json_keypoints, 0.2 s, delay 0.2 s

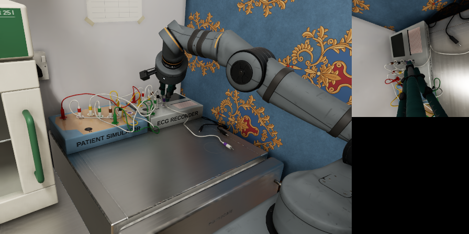R 706 -160 118, 55 -33 -77, -77 -56 -30, 20. Camera -55 392 451, 72 -56 -41, -60 -80 5
{"arm": {"points": [639.9, -120.5, 209.8, 720.8, -149.2, 123.6, 690.2, -171.5, 111.5]}}

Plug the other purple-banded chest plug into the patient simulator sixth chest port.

{"arm": {"points": [601.5, -142.6, 258.6, 656.2, -155.5, 150.6, 624.1, -179.3, 144.8]}}
